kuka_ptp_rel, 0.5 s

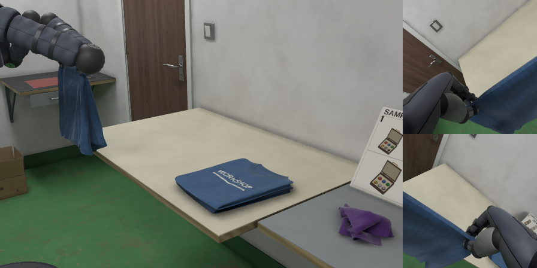R joints 60 35 -71 139 32 -109 83, 411 -85 1171, 4 0 -100, 100 1 4, 3, tips 13 34 124, 18 51 125, 3 52 125, -13 48 121, -28 49 109. L joints 37 33 -47 142 22 -114 62, 408 126 1171, 4 0 -100, -100 -1 -4, 3, tips 17 -31 126, 24 -48 125, 5 -50 126, -13 -48 122, -28 -49 110. Torso joints 904. Base. Camera -186 -1741 1489, 53 78 -32, 82 -57 -2

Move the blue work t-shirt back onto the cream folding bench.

R: PTP_REL {A1 -3.81, A2 0.72, A3 -3.51, A4 -1.45, A5 -5.07, A6 3.48, A7 0.36}
R: GRIP(0.0)
L: PTP_REL {A1 -5.14, A2 2.63, A3 -2.04, A4 -1.05, A5 -3.77, A6 5.84, A7 0.43}
L: GRIP(0.0)
